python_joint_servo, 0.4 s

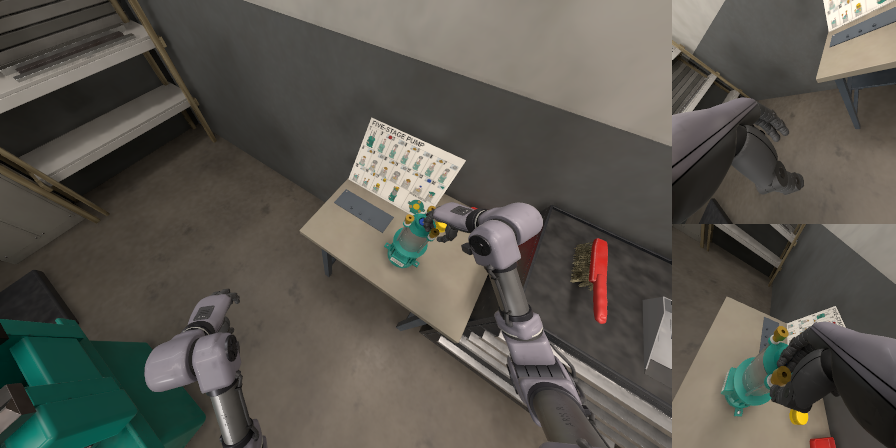R joints 9 33 123 42 -89 -2, 481 -343 1052, -1 -2 -100, 92 39 -1, 27, tips 16 26 123, 22 68 124, 5 68 125, -12 43 56, -28 40 51. L joints -15 -7 140 -6 -88 -8, 346 261 984, -1 5 -100, -100 2 1, 60, tips 15 -10 125, 24 -84 126, 5 -84 125, -14 -85 122, -36 -84 109. Torso joints 547. Base. Camera 225 -10 1643, 48 -7 -87, -14 -99 0
right.servo_j([0.156, 0.582, 2.139, 0.736, -1.550, -0.036])
right.gripper.move(0.027)
right.move_thumb(0.016, 0.026, 0.123)
right.move_index(0.022, 0.068, 0.124)
right.move_middle(0.005, 0.068, 0.125)
right.move_ring(-0.012, 0.043, 0.056)
right.move_little(-0.028, 0.040, 0.051)
left.servo_j([-0.261, -0.131, 2.444, -0.112, -1.543, -0.148])
left.gripper.move(0.060)
left.move_thumb(0.015, -0.010, 0.125)
left.move_index(0.024, -0.084, 0.126)
left.move_middle(0.005, -0.084, 0.125)
left.move_ring(-0.014, -0.085, 0.122)
left.move_little(-0.036, -0.084, 0.109)
torso.move(0.547)
base.move(0.000, 0.000, 0.000)

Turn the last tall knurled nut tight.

right.servo_j([0.382, 0.645, 1.834, 1.330, -1.805, -0.889])
right.gripper.move(0.021)
right.move_thumb(0.015, 0.028, 0.124)
right.move_index(0.022, 0.064, 0.125)
right.move_middle(0.005, 0.064, 0.125)
right.move_ring(-0.011, 0.040, 0.066)
right.move_little(-0.027, 0.038, 0.060)
left.servo_j([-0.262, -0.132, 2.445, -0.116, -1.543, -0.150])
left.move_thumb(0.015, -0.009, 0.125)
